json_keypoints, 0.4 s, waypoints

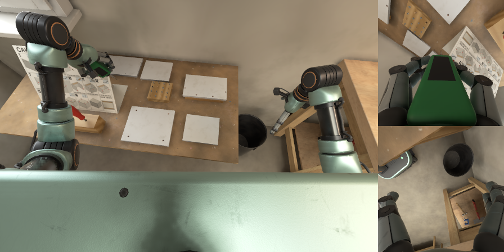R 444 -381 157, 4 -1 -100, 86 -50 4, 126, tips 0 -90 136, 12 89 137, -12 89 137. L 557 334 294, 40 0 -92, -48 85 -21, 35, tips 0 26 145, 12 -26 146, -12 -26 146. Base. Camera 115 0 744, 42 0 -91, 1 -100 0
{"right": {"points": [439.8, -379.1, 276.8, 381.1, -344.0, 154.0, 507.4, -417.4, 159.7], "thumb": [0.0, -90.2, 135.5], "index": [11.5, 88.7, 137.3], "middle": [-11.5, 88.5, 137.3]}, "left": {"points": [509.0, 334.7, 403.6, 543.8, 357.5, 287.8, 570.3, 310.9, 299.6], "thumb": [0.0, 26.2, 144.9], "index": [11.5, -26.1, 146.0], "middle": [-11.5, -25.6, 146.4]}, "base": [0.0, 0.0, 0.000]}

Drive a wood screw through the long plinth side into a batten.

{"right": {"points": [439.5, -379.6, 276.6, 381.0, -344.3, 153.9, 507.2, -417.7, 159.6], "thumb": [0.0, -90.2, 135.6], "index": [11.5, 88.7, 137.4], "middle": [-11.5, 88.4, 137.5]}, "left": {"points": [487.8, 278.0, 364.3, 530.4, 295.5, 251.7, 548.3, 260.4, 260.2], "thumb": [0.0, -17.0, 119.7], "index": [11.5, 6.9, 132.0], "middle": [-11.5, 9.3, 130.5]}, "base": [0.1, 0.1, 0.000]}
